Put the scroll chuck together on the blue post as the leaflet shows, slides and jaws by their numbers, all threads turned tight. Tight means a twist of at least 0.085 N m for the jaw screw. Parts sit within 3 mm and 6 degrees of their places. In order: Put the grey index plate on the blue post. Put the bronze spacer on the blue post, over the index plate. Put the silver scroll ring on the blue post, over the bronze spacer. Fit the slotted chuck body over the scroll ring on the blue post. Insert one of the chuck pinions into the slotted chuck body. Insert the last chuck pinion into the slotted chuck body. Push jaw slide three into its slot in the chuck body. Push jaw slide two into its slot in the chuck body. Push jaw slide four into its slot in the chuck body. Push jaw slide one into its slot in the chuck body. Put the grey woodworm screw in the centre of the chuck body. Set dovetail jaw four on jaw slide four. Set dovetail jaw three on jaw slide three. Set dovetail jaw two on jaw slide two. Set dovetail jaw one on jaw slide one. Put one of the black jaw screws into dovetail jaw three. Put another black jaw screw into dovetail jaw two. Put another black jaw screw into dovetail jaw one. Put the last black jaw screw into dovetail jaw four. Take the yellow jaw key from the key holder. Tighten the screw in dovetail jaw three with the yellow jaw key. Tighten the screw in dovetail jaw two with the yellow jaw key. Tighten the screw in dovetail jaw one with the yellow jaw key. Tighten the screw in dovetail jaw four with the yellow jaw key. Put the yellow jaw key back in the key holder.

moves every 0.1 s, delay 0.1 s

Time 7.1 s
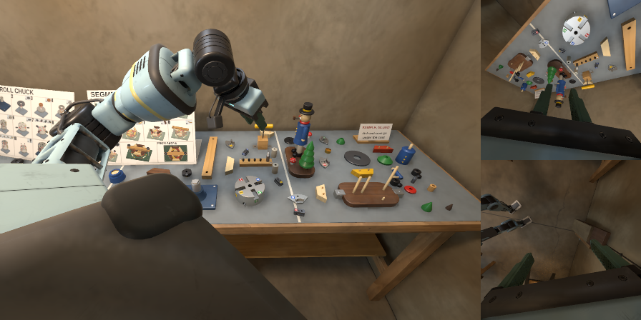C539 R635604249499600500593500537110e625528176 L513568372541582541429501571033e421559345 E546539

R516513489500512499500
R507513495500505499500
R501507499e501506498
R500502500500500500500
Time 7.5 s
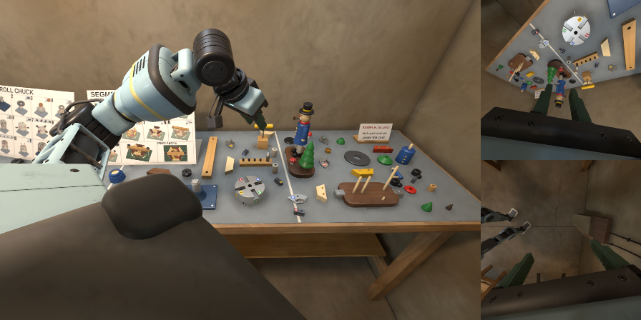C539 R639609246500600500597500526110e626531173 L513568372541582541429501571033e422559345 E546539

hold
hold
hold
B503501506
B507503516
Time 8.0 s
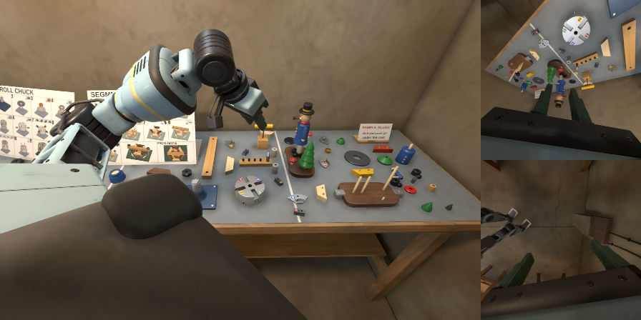C539 R640609246500600500597500526110e627532174 L514568372541582541429501571033e421559345 E546539

B513505527
B518507538
B523509548
B527511556
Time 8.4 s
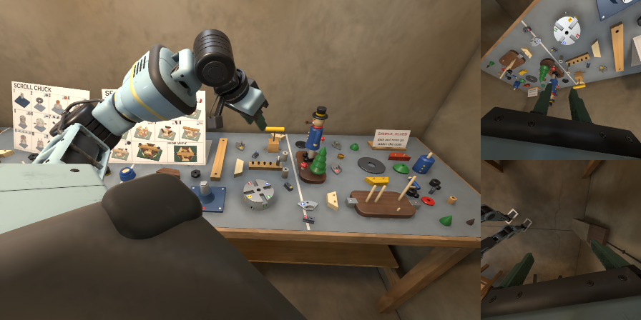C539 R640609246500600501597500526110e628532178 L513568372541581541429501571033e420559345 E546539

B530513563
B532514570
B534515575
B536515578
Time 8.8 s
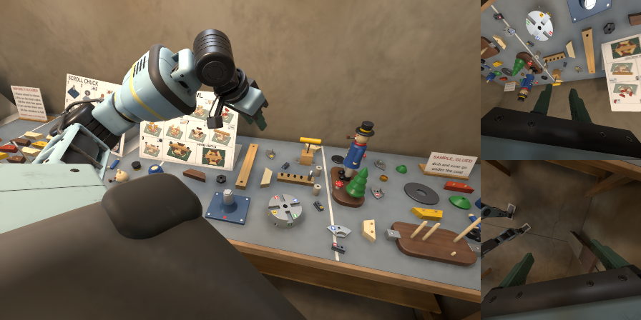C539 R639609246500600500597500526110e626532173 L513568372541581541429501571033e421559345 E546539

B537516578
B536516578
B535516576
B533515572
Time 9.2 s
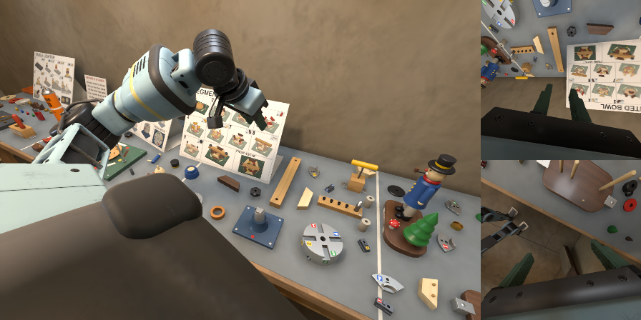C539 R639609246500600500597500526110e628532179 L513568372541582541429501571033e418559344 E546539

B531513567
B528511560
B524510552
B520508543
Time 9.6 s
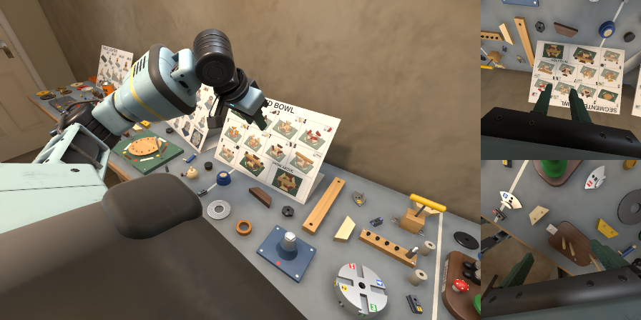C539 R639609246500600500597500526110e627532177 L513568372541581541429501571033e420559344 E546539

B516506533
B510504522
B505502510
hold
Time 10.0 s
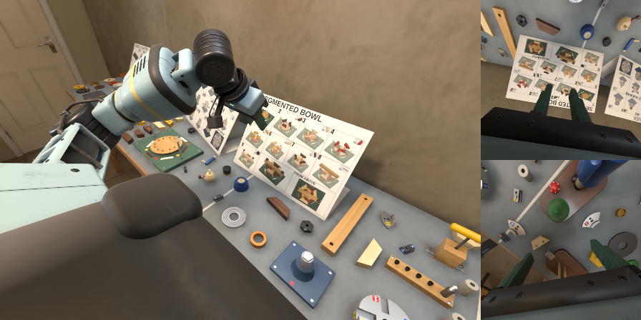C539 R639609246500600500597500526110e626531173 L513569372541582540429501571033e421559344 E546539

hold
hold
hold
hold
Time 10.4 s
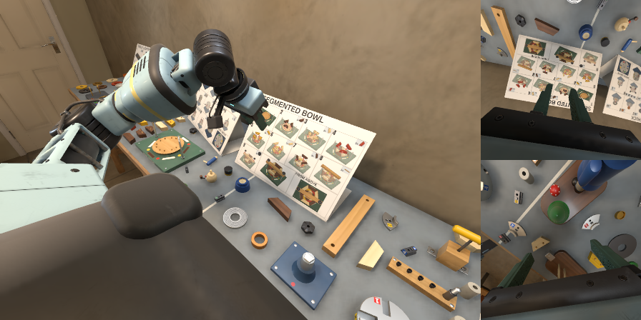C539 R640609246500600500597500526110e626532173 L514568372541581541429501571033e422559345 E546539

R500498500 L500498500
Re502503498 Le502503502
R500498500e504508496 Le504508505
Re505512495 L500500500e506513507
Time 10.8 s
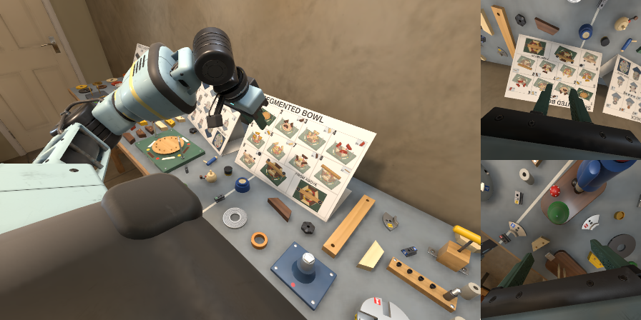C539 R639608245500600500597500526110e626532172 L513567371541582540429501571033e422559345 E546539

Re505514494 Le509515508
Re504515495 Le510515509
R500500499e504518495 L500500500e512518510
Re504518496 Le513519510
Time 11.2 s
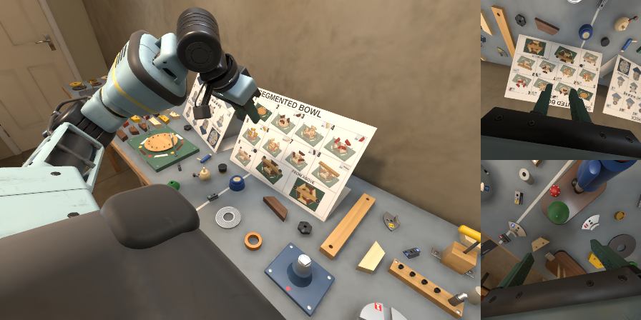C539 R633599240500600500597500526110e623530164 L507558366541582540429501571033e420557343 E546539

Re503516497 L500499500e513517509
R500499501e502513498 Le512514507
R500501500e502511499 L500501500e510511505
R500501500e501507500 Le506507504
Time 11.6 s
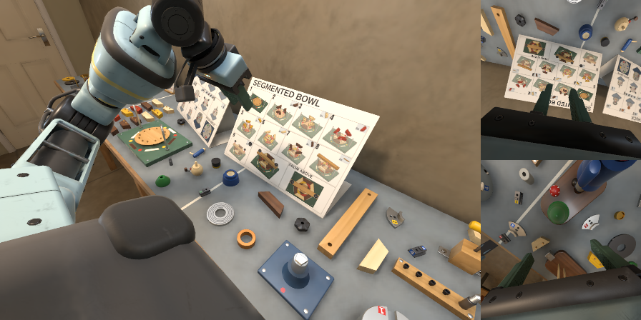C539 R629590236500600501597499526110e620527159 L503549362542581540429501571033e421554343 E546539

Re500503500
hold
hold
hold
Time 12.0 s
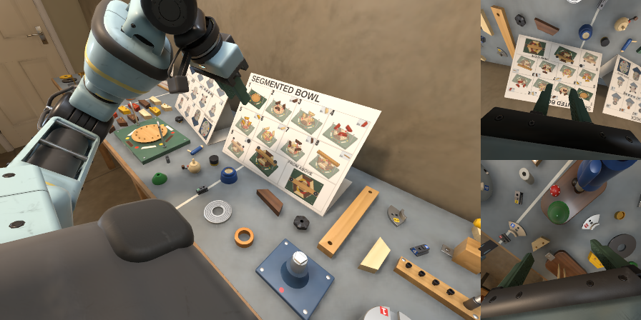C539 R628587235500600501597499526110e619525158 L502546361542581540430501571033e421553342 E546539

hold
hold
E490501
E467503
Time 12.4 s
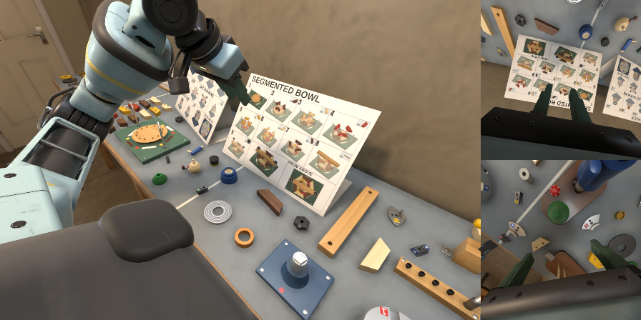C539 R628587236500600500596500527110e619525159 L501547361541582541429501570033e420553342 E546539

E434507
E401510
E374513
E358514
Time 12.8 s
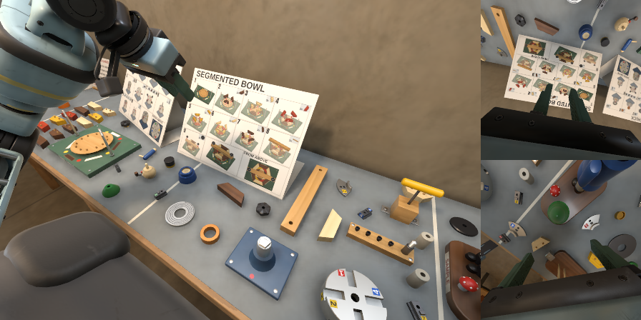C541 R618587279500600501581500559110e636525205 L455546352524582552409501541033e386552305 E525541

E353515
E361514
E381512
E411509
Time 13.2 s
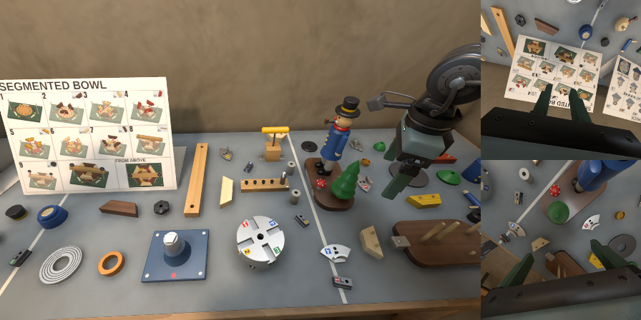C545 R568585336500600500533500594110e626523285 L393545303490582557402501482033e363551225 E490544

E447506
hold
hold
hold
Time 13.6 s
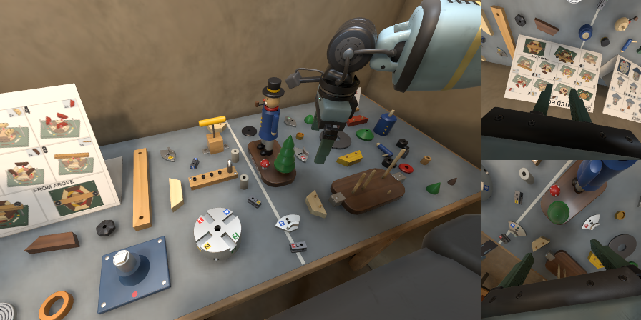C546 R548585346500600500515500599110e613523307 L381544282480582554407501464033e366550200 E480545

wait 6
R500501500 L500501501
R500502500e499498501 L500502501e501497497
R500502500e499494500 Le501493493
Re498489500 Le502489488
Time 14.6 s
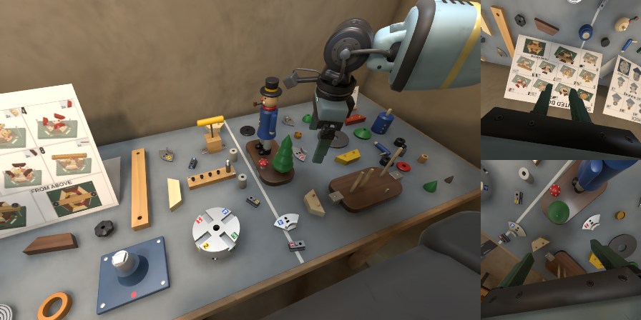C546 R547587347500600500515500599110e613523307 L381546282480581554407501464033e366550199 E480546

R500503499e497488500 L500503500e502487487
R499501501500500500500e496484499 Le502484485
Re495487500 Le503486487
Re495483498 Le504483486
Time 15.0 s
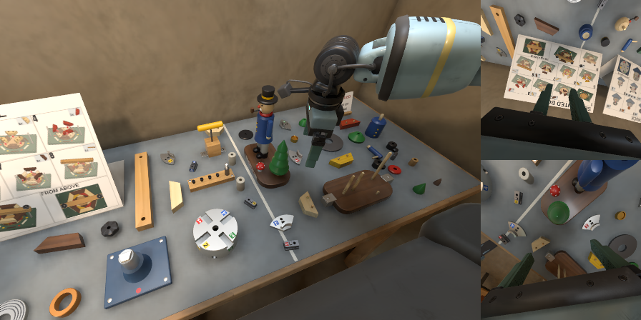C546 R545595351500600500515500599110e610525311 L379554286479582554407501464033e365552197 E480546

Re494482497 L500500499e504481485
R500501499e493483497 Le505482487
R500500499e493484496 L500500500e505484489
R500499500e494487496 L500499500e504487492
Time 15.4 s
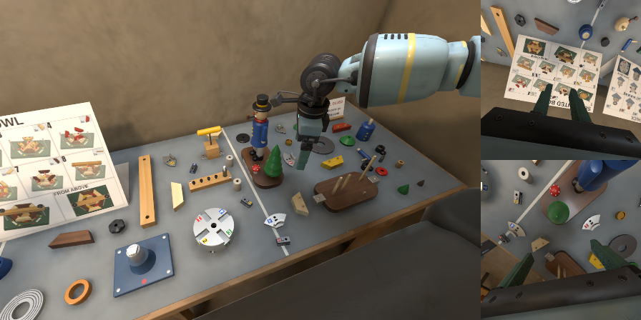C546 R542605359500600500515500599110e604527318 L376564294479581554407501464033e364555199 E480545

R500500500e496493497 L500500500e503492494
Re499497498
hold
hold
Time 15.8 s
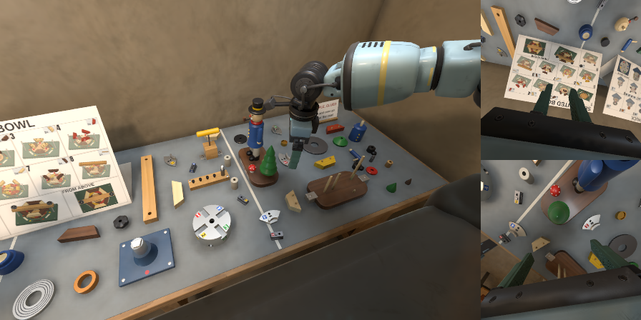C546 R541609363500600500515500599110e600530322 L374569299480582554407501464033e363557203 E480545

hold
hold
hold
R509501510500504500500
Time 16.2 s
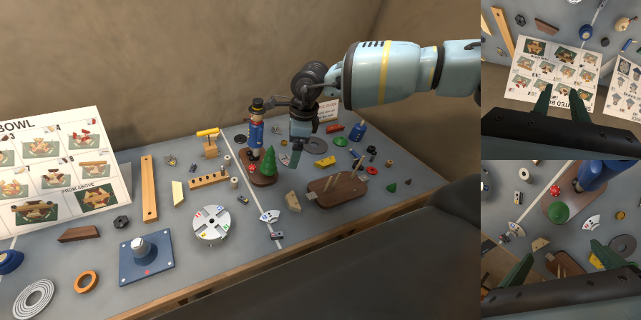C546 R541609363500600500515500599110e601530321 L375568299479582554407501464033e363557203 E480545

R518503520500509500500
R526505529500513500500
R531506534500515500500
R533507536500516500500
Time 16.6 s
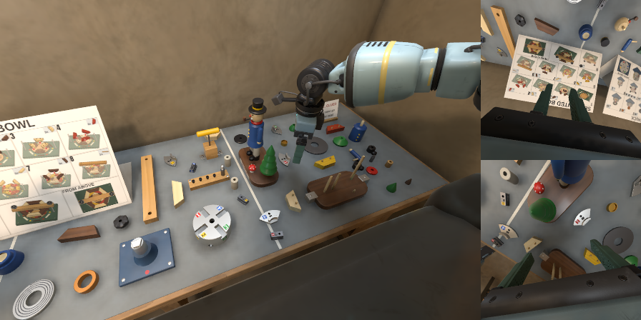C546 R549610373500600500529500596110e601533322 L375568298479582554407501464033e363557202 E480545

R532506536501516500500
R532506536501516500500e490507506
R531506535500516500500
R526507530501514500500
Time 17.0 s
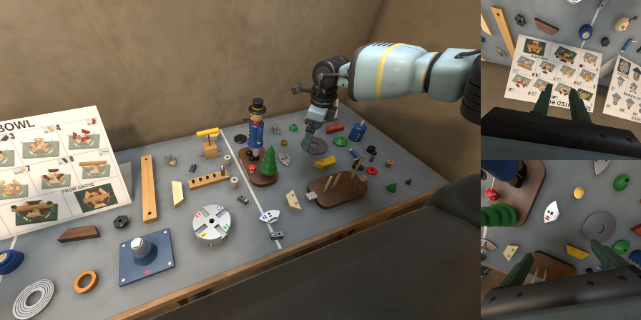C546 R563613389500600500552500586110e597537324 L374568299479581554407501464033e363557203 E480545

R521510523501510500500
R512510514501506500500
R505510506
R501507502
